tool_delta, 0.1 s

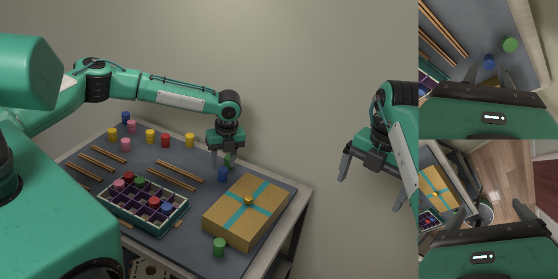R 355 543 610, 0 100 0, 72 0 -70, 110. L 82 776 968, 0 100 0, 97 0 24, 46. Base. Camera 858, 3 58 82, 100 -5 0

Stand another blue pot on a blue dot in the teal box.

R500500500 L500501517 B500500500
